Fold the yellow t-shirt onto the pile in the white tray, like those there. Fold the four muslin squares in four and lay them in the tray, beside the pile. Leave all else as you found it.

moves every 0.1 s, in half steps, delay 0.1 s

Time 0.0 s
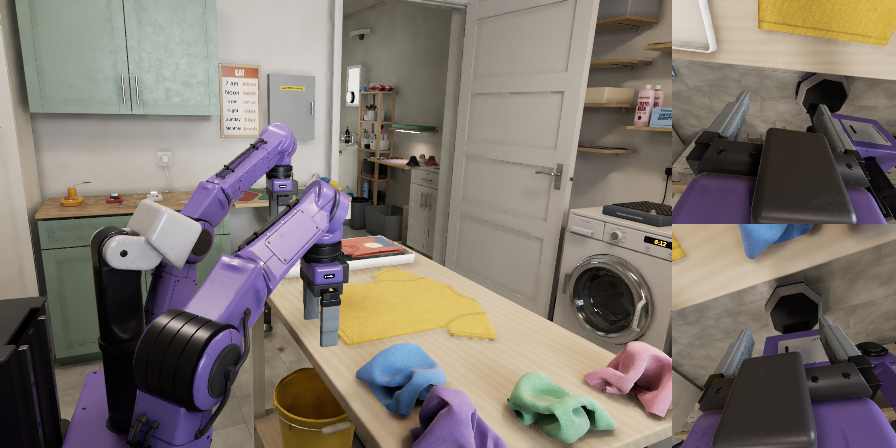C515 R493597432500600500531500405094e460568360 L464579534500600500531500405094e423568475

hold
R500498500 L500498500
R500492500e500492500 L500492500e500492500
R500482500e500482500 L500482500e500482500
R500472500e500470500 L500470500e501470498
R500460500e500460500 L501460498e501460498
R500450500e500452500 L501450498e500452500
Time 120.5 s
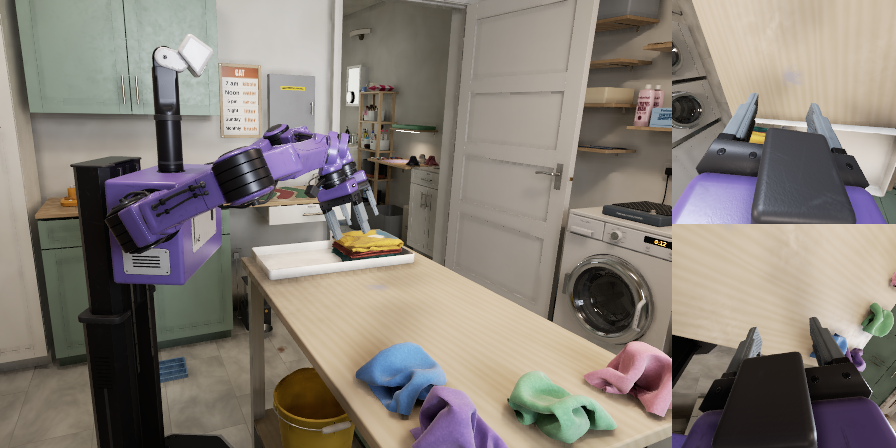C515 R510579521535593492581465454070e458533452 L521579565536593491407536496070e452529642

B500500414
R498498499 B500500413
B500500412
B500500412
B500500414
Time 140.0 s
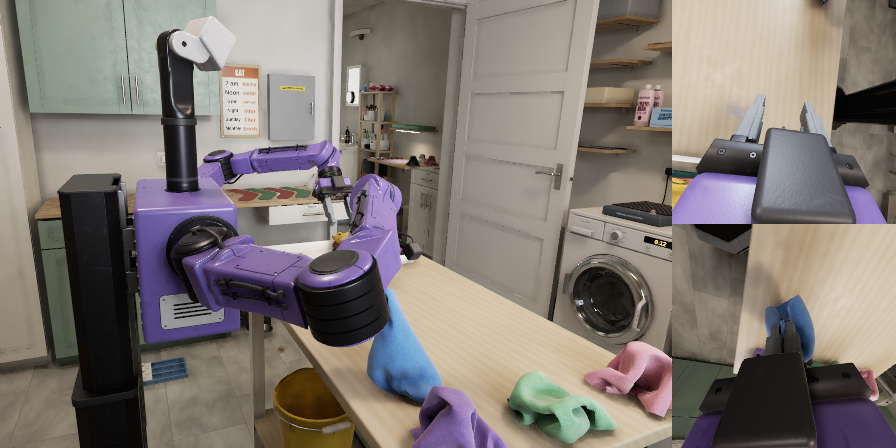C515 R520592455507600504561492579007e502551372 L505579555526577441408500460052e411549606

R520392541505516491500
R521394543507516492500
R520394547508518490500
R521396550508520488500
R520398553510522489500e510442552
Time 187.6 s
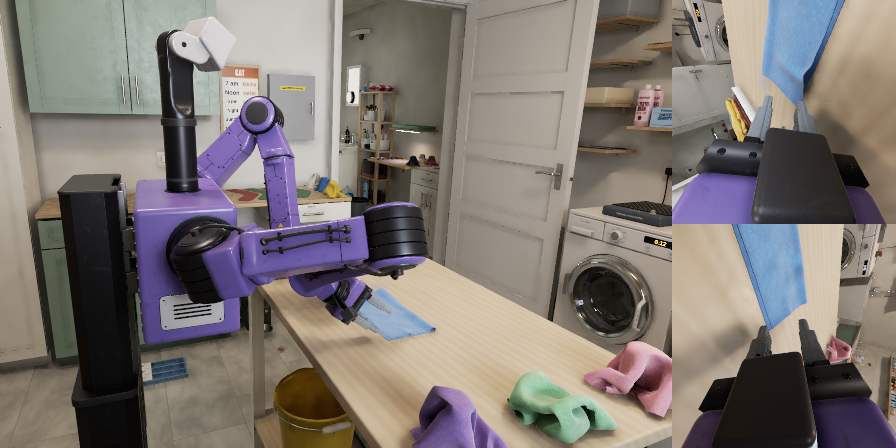C515 R527618492572563530560422520049e519545407 L507619543563563545442577474033e449507547

R498460512506520538507 L492462523474512527500e413472599
R499462515505520540500 L492464523473512529500e413480593
R500466517505522540506 L494466523473512529500e417488581
R500470519506524538500 L495468526475510530503e425496570
R500474519507526536504 L497470527478510526500
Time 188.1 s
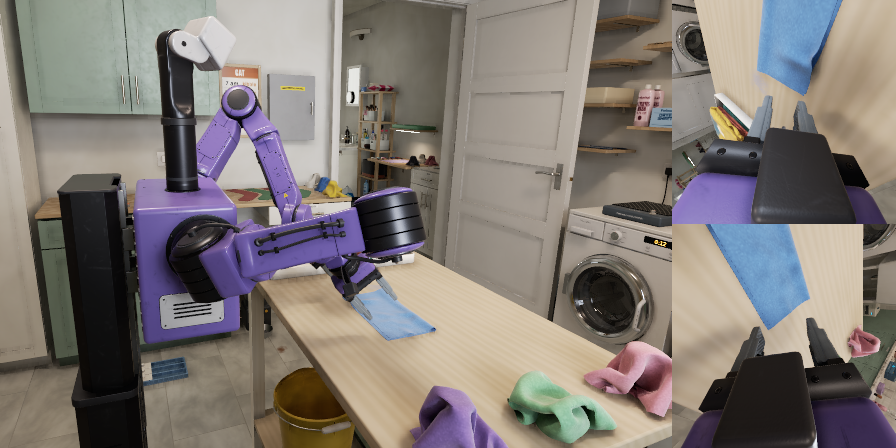C515 R527612494559578523578438508061e517541405 L506612547553579530428561467033e435503562

R500478519505528534500 L500474525481506525500
R502482520504532531504e500490523 L502480526485504525500
R503484522505536529500e502490530 L507482528488502523500
R506488525504536527504e503492535 L510484531490502524500
R507488528504536527500 L514484534490502522500
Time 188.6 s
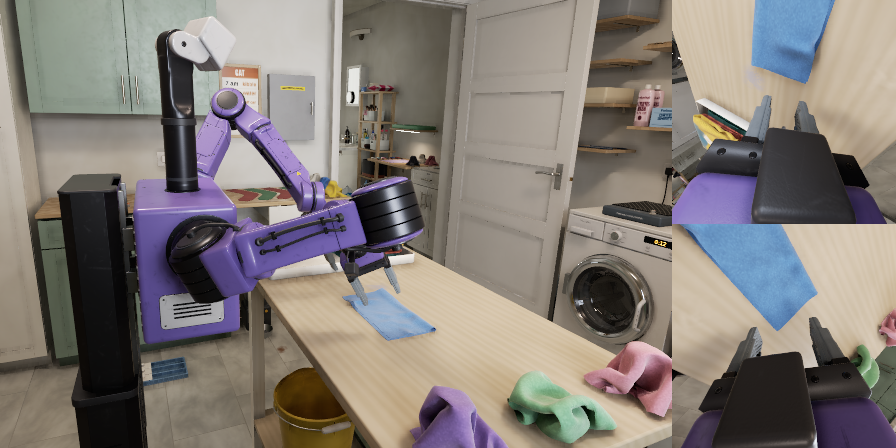C515 R527607498543589516590458489069e517538409 L506607553539590517417543464036e426505574

R509490529504536527504 L517486537490500522500
R510488531504538525500 L520486541490500522500
R512490534504538525504 L523486544490500522500
R513490536504538525500 L525486544490500524500
R513492536504536527500 L526486547490500522500
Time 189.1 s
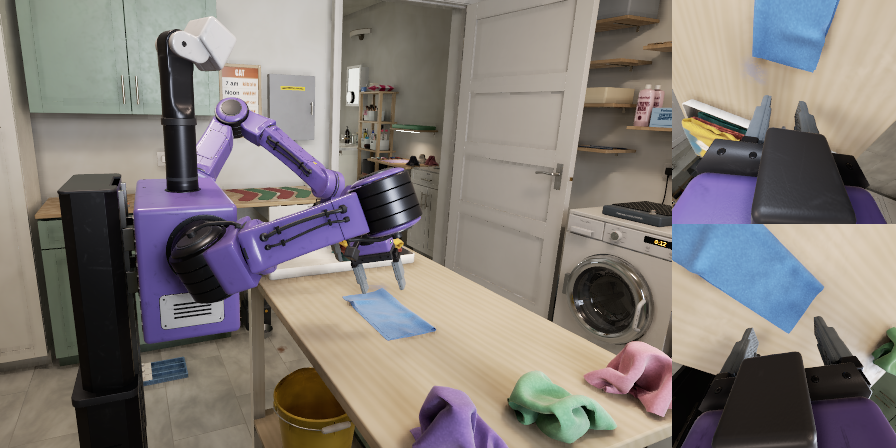C515 R530605505528596508589477462081e517535419 L510604561523597510411525461036e428513582

R513494536502532524500e503508539 L527488545491500520500
R512496532504528520504 L524490540492500516500
R510496527503522516500 L521494532493500514500
R508498520502518511500 L515494524496500511500
R504498512502512507500
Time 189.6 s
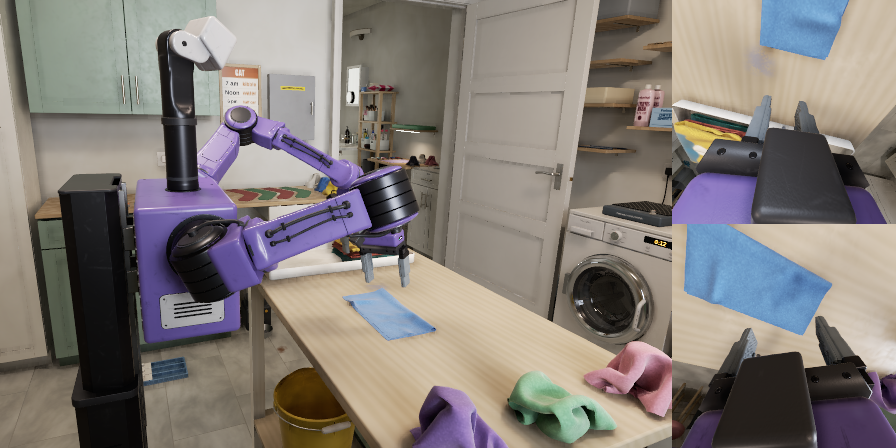C515 R532604511515599505582491443085e517537426 L515602569510599504409511460036e433517584

hold
hold
L500500500
hold
hold
R501510509499506502500
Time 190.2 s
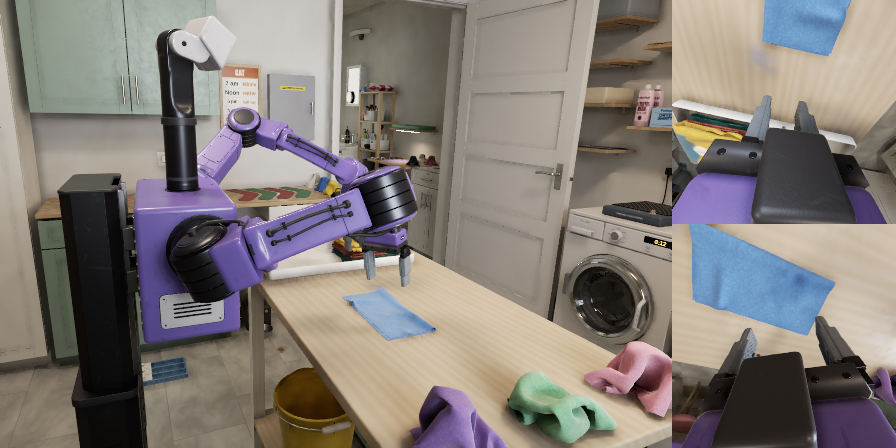C515 R532604512513599505580493440085e517537427 L515602571508600504409509460036e434517584

R502522520498516506500
R502538532499528510500
R502550543498536512500
R503556547498542512500e497532564
R503556546498544512500
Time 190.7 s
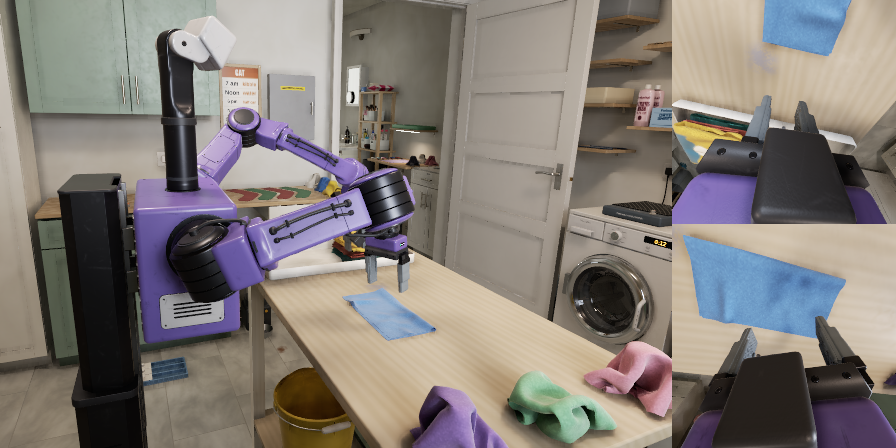C515 R533611518508600502568496427085e517539436 L515602571508600504409509460036e434517584

R502554537498546512500
R501550528498544512500
R501556522499538510500
R501562515500528506500
R501560511501520503500e502534518
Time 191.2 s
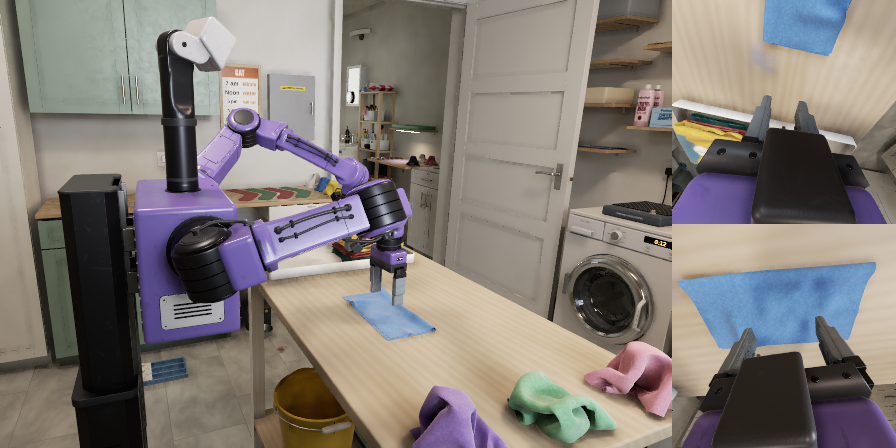C515 R533621524500600499546499411085e516544444 L515602571508600504409509460036e434518584

R500550506502514501500
R499532504500510500500
hold
R500506500
hold
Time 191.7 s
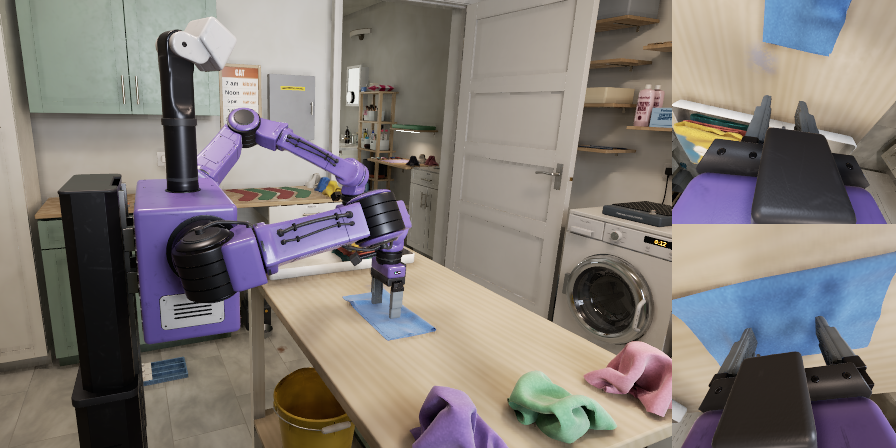C515 R533629525499600499539500408085e516549447 L515602571508600504409509460036e434518584

hold
R500500500
hold
hold
R500502500
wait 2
R500502500
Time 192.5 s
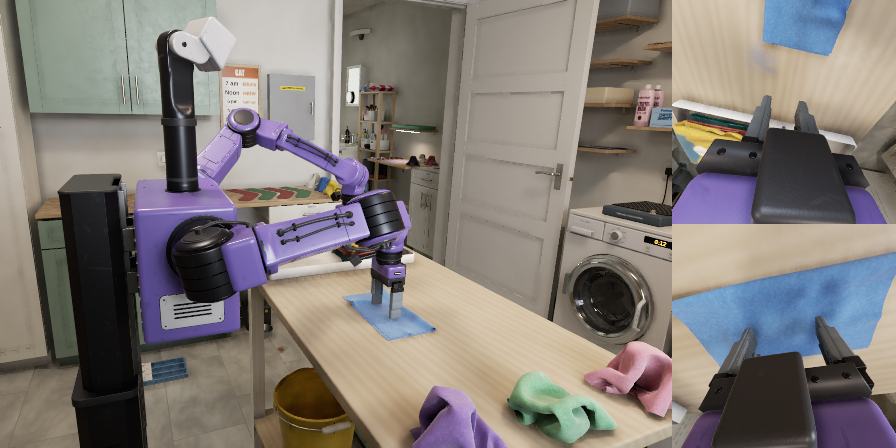C515 R533629525499600499538500408085e516550447 L515602571508600504409509460036e434518584

hold
R500504500
R498504499501496498500
R498504499501488498500
R498504499500478500500
R498504499500466500500
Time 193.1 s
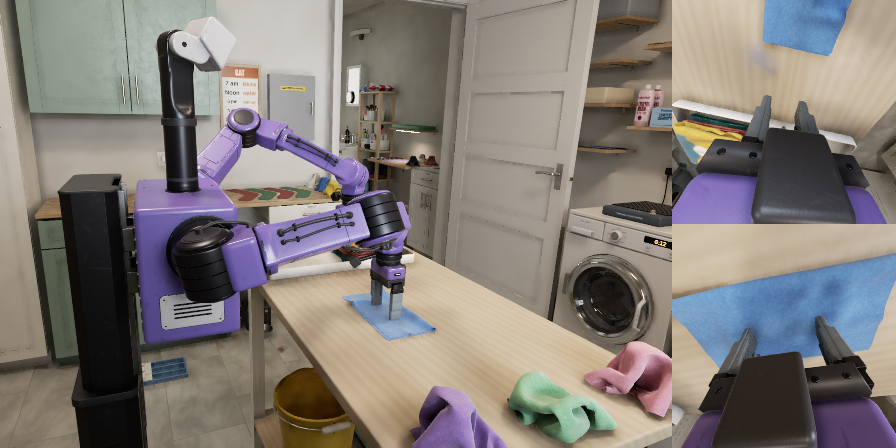C515 R533630525500600500540500408085e516550447 L515602571508600504409509460036e434518584

R496504499500458500500
R497504497500452500500
R497504497500450500500
R497506497500450500500
R496506499500450500500
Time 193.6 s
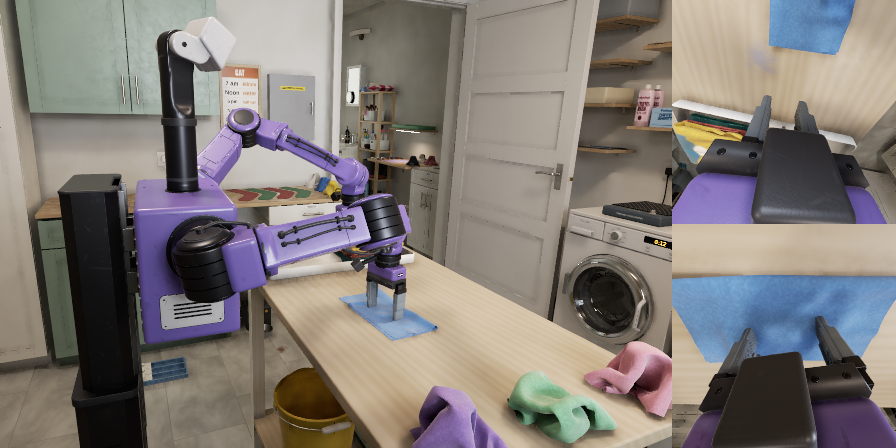C515 R533631525500600500564500423085e517551446 L515602571508600504409509460036e434518584

R494506498500450500500
R494506498500450500500
R497504497500450500500
R497504497500450500500
R497506497500450500500
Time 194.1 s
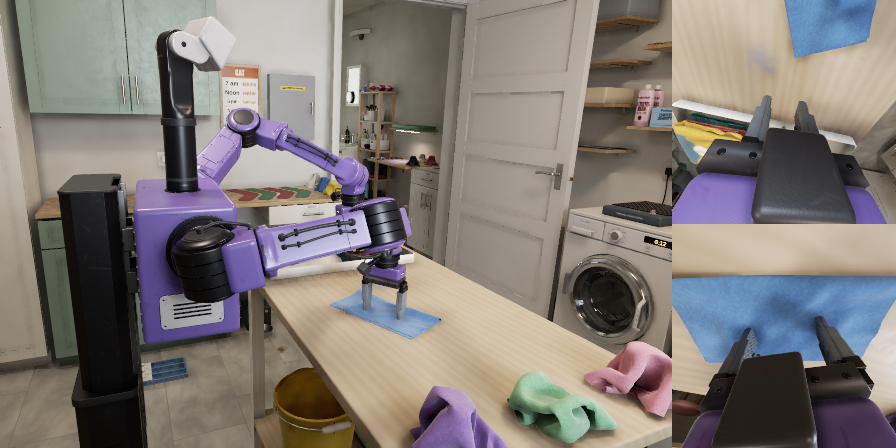C515 R532631525500600500586500449085e517553445 L515602571508600504409509460036e434518584

R496504499500450500500
R496504499500450500500
R496504499500450500500
R497506497500450500500
R495506496500450500500
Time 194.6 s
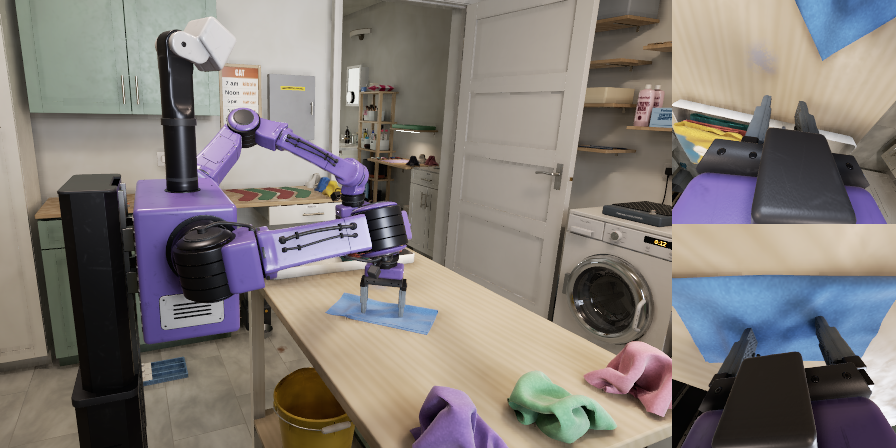C515 R531631524500600501599500485085e518554444 L515602571508600504409509460036e434518584

R495504496500450500500
R497504497500450500500
R496506499500450500500
R496506499500454500500
R496506499500458500500
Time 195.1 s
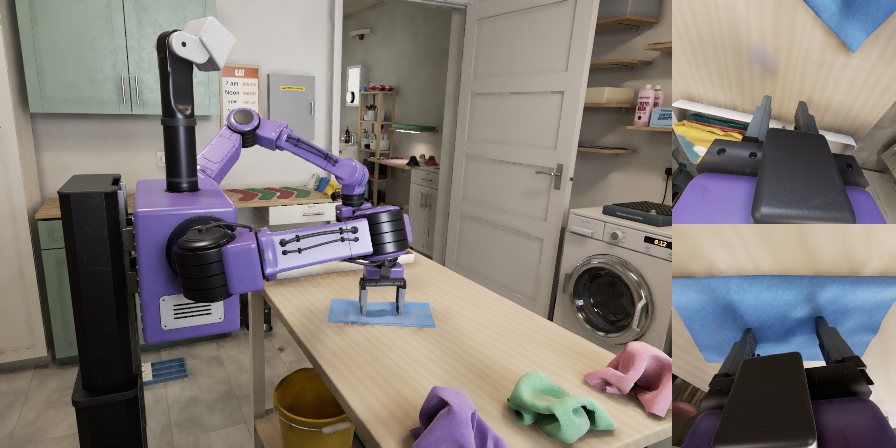C515 R530631524500600501599500516085e519555443 L515602571508600504409509460036e434518584

R497506497500464500500
R499506497500472500500
R499506497498480499500
hold
hold
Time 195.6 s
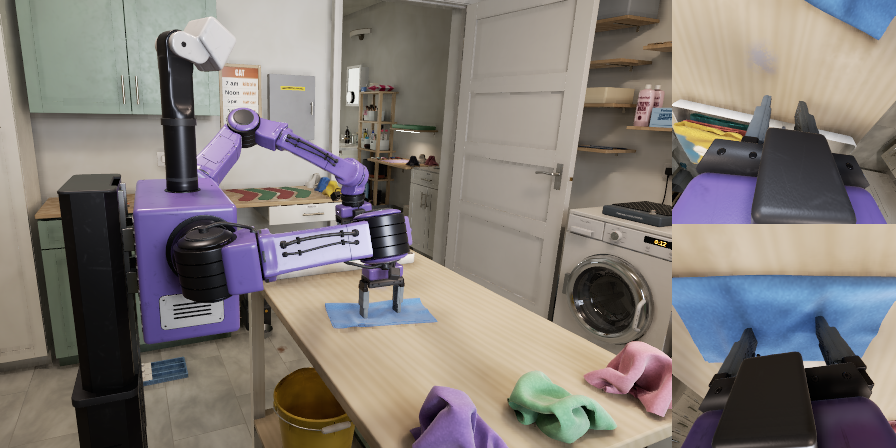C515 R530631524500600501592500540085e519556443 L515602571508600504409509460036e434518584

R500506500500498500500
hold
hold
R501486498 L508502496497502501497
R503468497500500500490 L520506492497506503496
R515454494502504501490 L546512484496508505500
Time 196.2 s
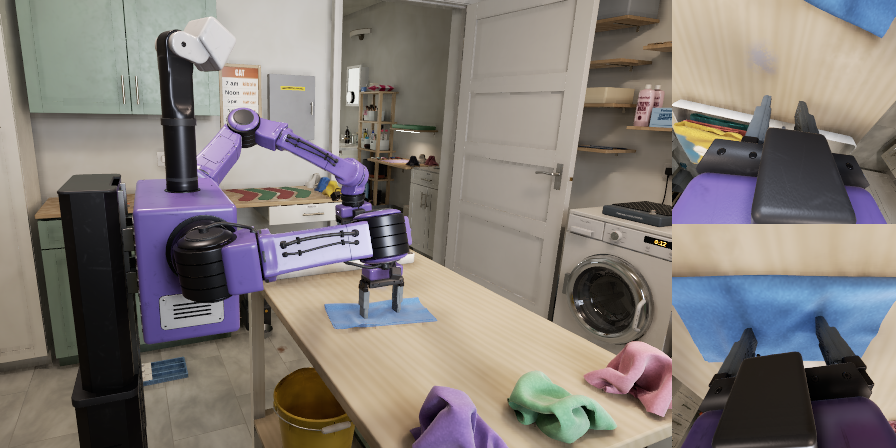C515 R530631524500600500591500541085e519556443 L515602570508600504409509461036e434518584

R529450489502508501485 L571516478496510505500
R548458483502512501500e503488478 L591520470496510505500
R561466477502512501477e505496479 L600522467496510505500
R570476475502510501500 L605522466497508503500
R572480474502510501489 L603524465495506502500
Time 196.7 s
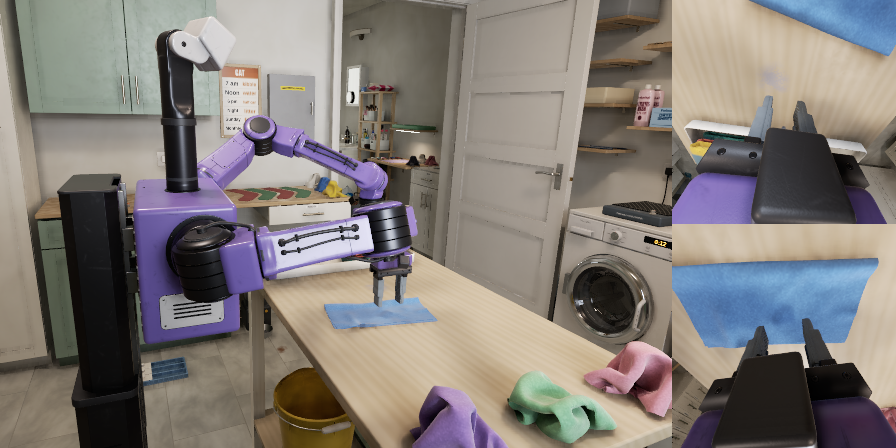C515 R536622521500600502593500537051e519553440 L529605566504600500406504466032e448523579

R573482479502508501500 L602526461495506502500
R572484480502510501492 L598528455495506502500
R570488486502510501500 L585534443496508501500
R567494496502512501500 L568540430496510501500
R558504503504512501500 L549548419496510499500
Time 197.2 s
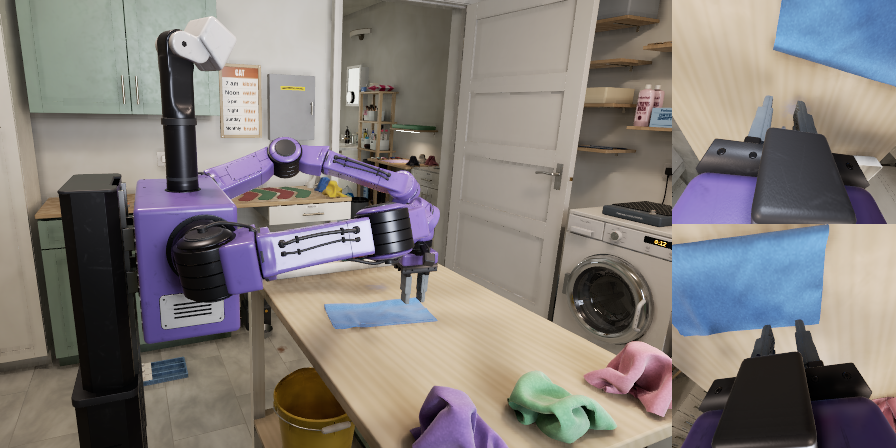C515 R552618517499600503596500529032e519553439 L550611557501600497404500471032e468541563

R548514508504512499500e497526527 L531554416496510499500
R533528507 L518562434499508497500
R521538507503506499500 L510566459499506497500
R509544503 L504558482
R504540501 L500546494
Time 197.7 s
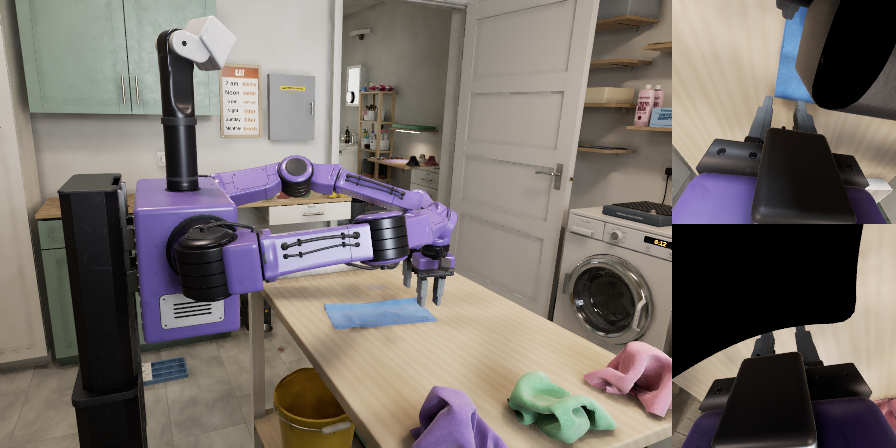C515 R560623518499600505597500523032e519558443 L555622544501600495403500477032e473549555

R499528502 L501526498
R500514500
hold
hold
hold
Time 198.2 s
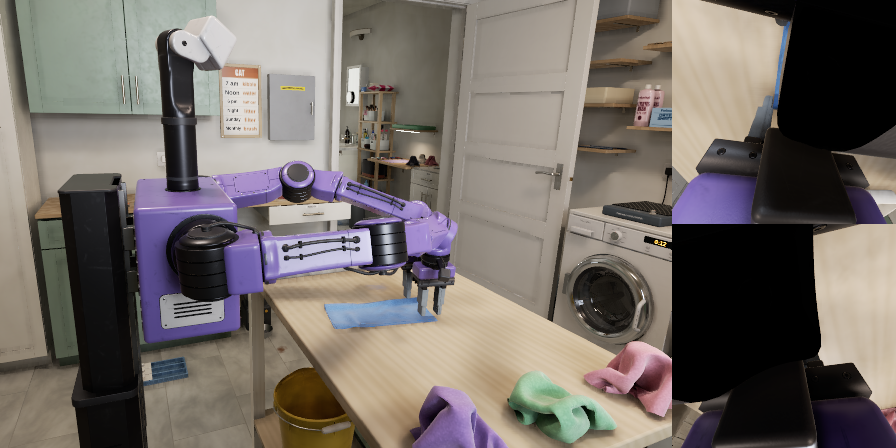C515 R560627518499600506597500523032e519560444 L555627544501600495403500477032e474551555

hold
R500506500 L499506502
R502512501 L499512502500502500500
R502516501 L499518504
R501516503 L501518504
R501512503
hold
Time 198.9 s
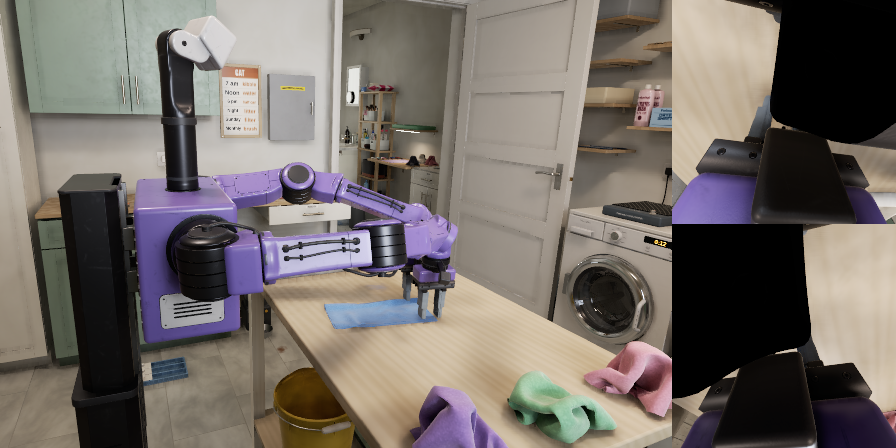C515 R561630519499600505597500523032e519561445 L555629544501600495402500478032e474553555

L500502500
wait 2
L500502500
R500504500 L500504500
R500506500 L500508500
R500510500 L500510500
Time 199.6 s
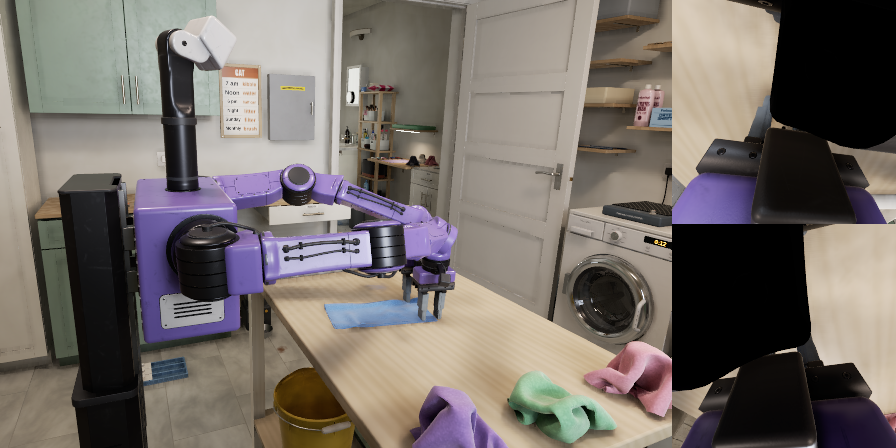C515 R561630519499600506597500523032e518562445 L555630544501600495402500478032e474553555

R500510500 L500510500
R500512500 L500510500
R498510499 L498512499
R496510499497500501500 L496514499
R494510498497500501496 L494512498499500502496
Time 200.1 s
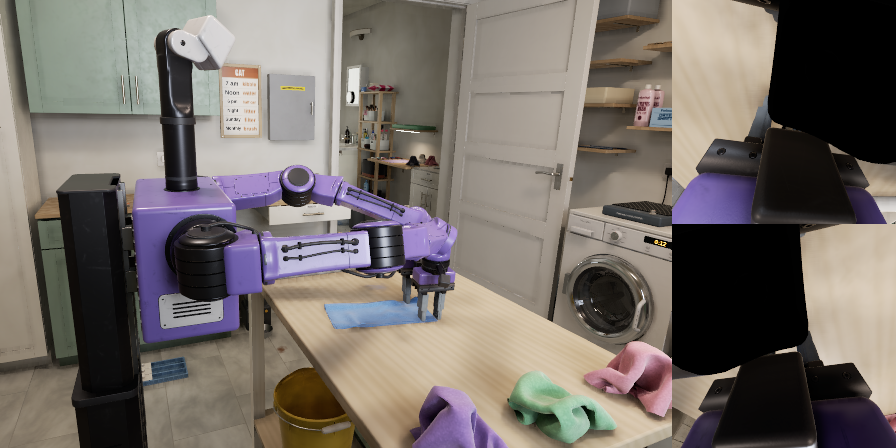C515 R561631519499600506597500523032e518562445 L555631544502600495403500478032e474554555

R494510498 L494510498
R494510498500500500496 L494510498499500502495
R494508500 L494510498
R494510498500500500495 L494510500500500500496
R492510499 L492508499
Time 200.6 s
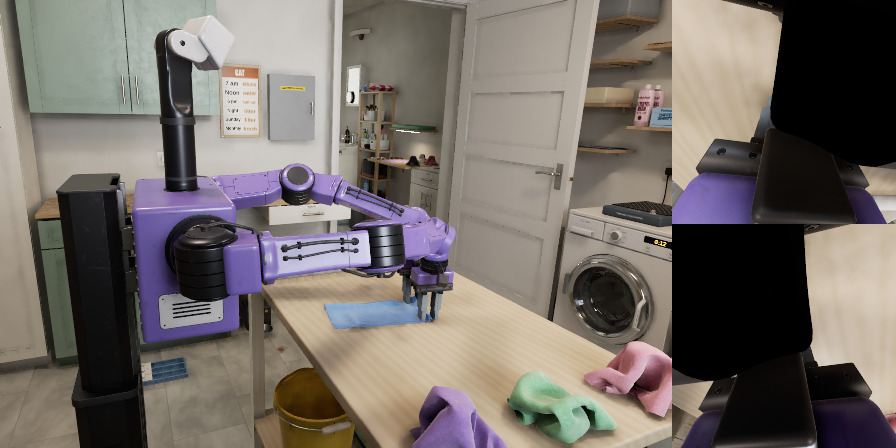C515 R560631518499600505597500523023e519561444 L554631544501600495403500478023e474553555

R492508497500500500496 L492508499500500500495
R490508499 L490510499
R490508499500500500493 L490510499500500500493
R492510497499500502493 L492510499501500503493
R496510499499500502495 L496508501499500502495
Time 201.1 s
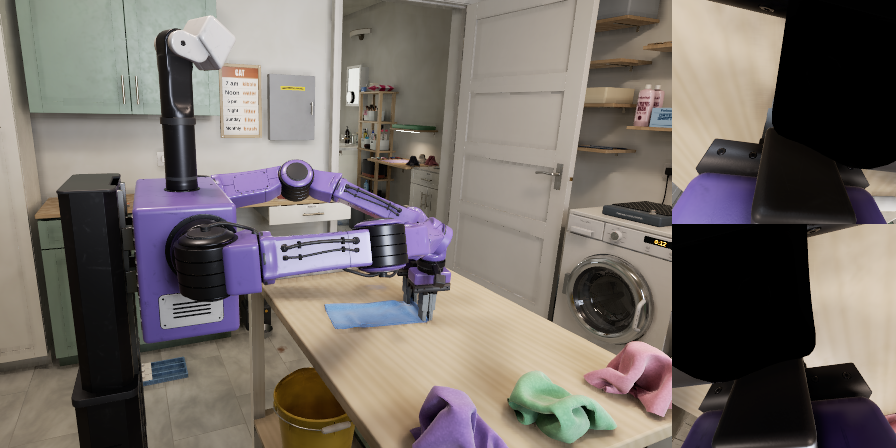C515 R558631518499600505597499523006e519560442 L552631543502600495403500478010e473550557

L496508501499500502495
L497510501
hold
R500508500
hold
R500510500
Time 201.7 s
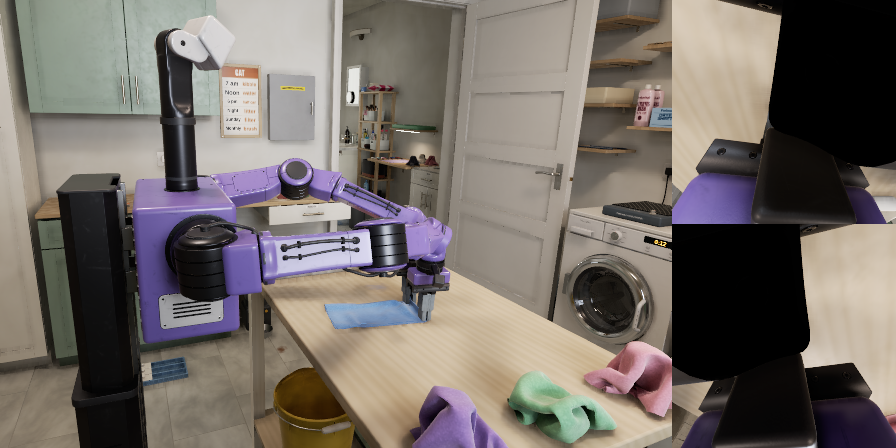C515 R557631518499600505597500523003e519560443 L552631543501600495403500477008e473550557

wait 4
Le499512508
Le497516514
R498504499500500500500 L497504501500502500500
R496492499501500498500 L496490501501502498500e494494519
R491476497499500496500 L490474499503502497500e486474523
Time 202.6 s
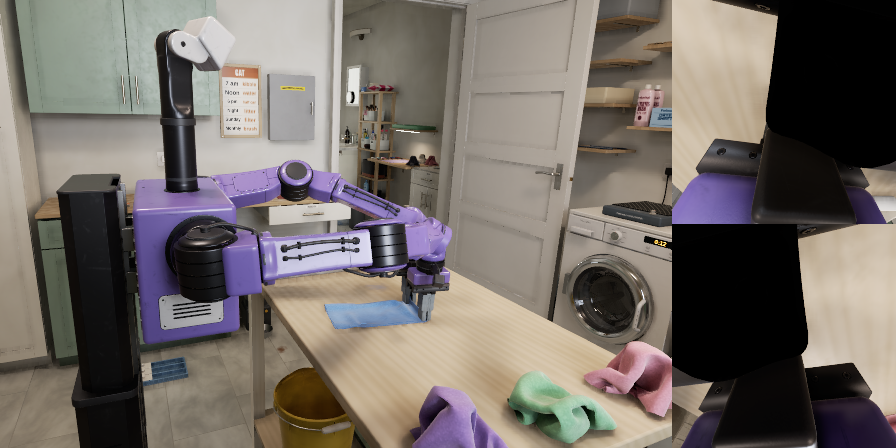C515 R557631518499600505597500523003e519561442 L552631543501600494403500478008e473551559

R480458495501500492500 L482454498503500492500
R468442493502500488500 L470440494504500489500
R461438491503500486500 L461436491503500486500
R455440489503500484500 L455440489503500484500
R453444488503500484500e500452458 L453444488503500484500
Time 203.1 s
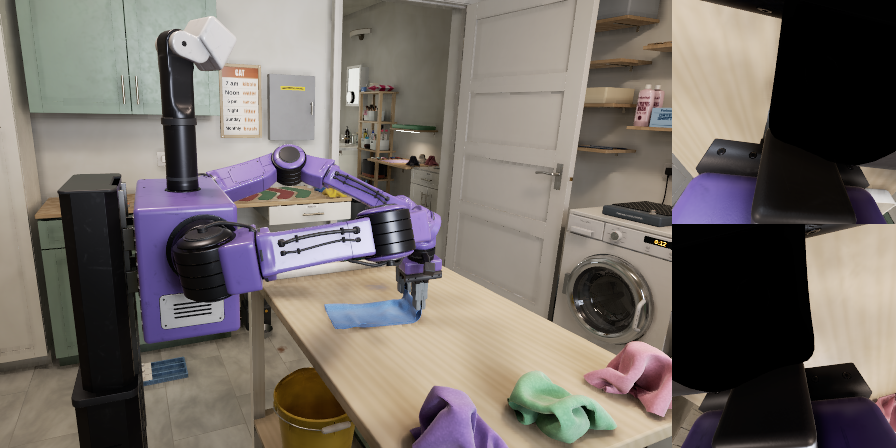C515 R552622517506600507597493522003e520553437 L547622542508600497403507478008e467541565

R449450489503500484500 L449450489503500484500
R443454489504500482500 L443454489504500482500
R439460487505500480500 L439460487505500480500
R436466484505500479500 L435464486505500479500
R433474485505500479500e489460471 L435474486505500479500
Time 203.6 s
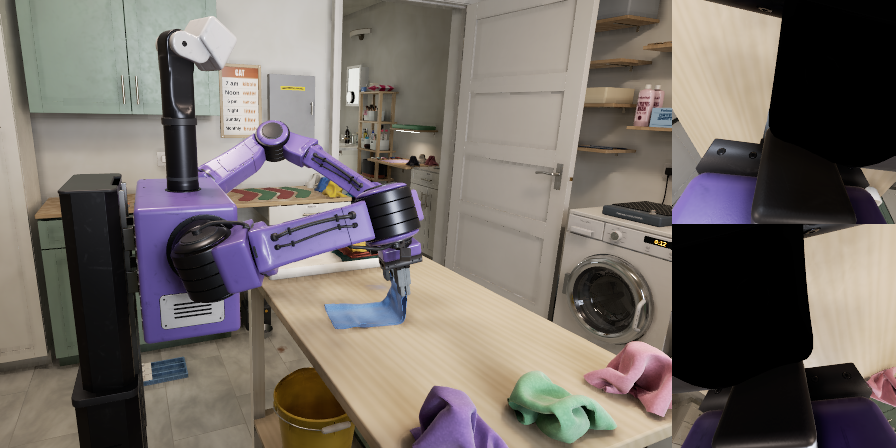C515 R542612515519598509595479522003e519543429 L537612540521598500405520478008e456525571

R434484484505500479500e489466477 L434484484505500479500
R433498485505500479500e490470486 L433498485505500479500
R435512486505500479500e491474495 L433512485505500479500e453452488
R437526487505500479500e492480506 L435526486505502479500
R439534487505500479500e491482514 L439536486505502480500
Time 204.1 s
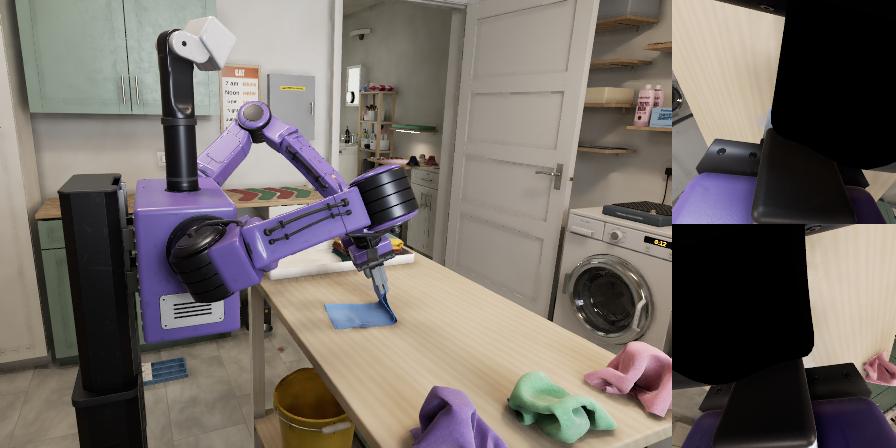C515 R529611511534593513591464521002e517536424 L523610537536593504409536479008e444513571

R441540486505500480500e493488521 L441540486505502480500
R443542487504500482500e492492529 L443542487504500482500
R443544487504500482500e494496536 L441546488503500484500
R445546487504500482500 L443548489503500484500
R449546489504500482500 L446548490503500484500e519518513
